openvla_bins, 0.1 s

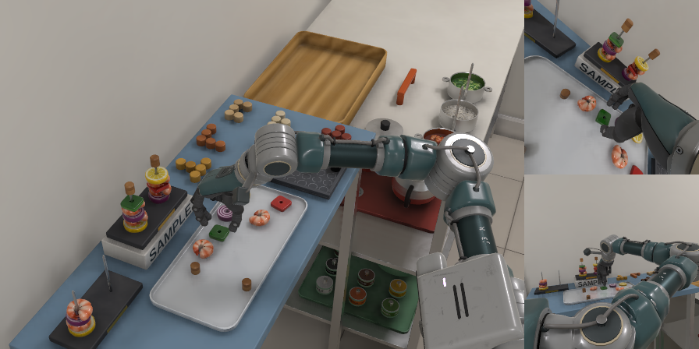R -81 89 1303, -1 76 65, -92 -26 29, 40, tips 15 19 125, 23 74 125, 7 75 125, -10 40 66, -21 39 59. Base. Camera 957, 0 -76 -65

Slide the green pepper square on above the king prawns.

128 131 131 128 128 128 100 128 126 128 128 129 128 128 128 128 128 128 129 127 128 129 128 128 128
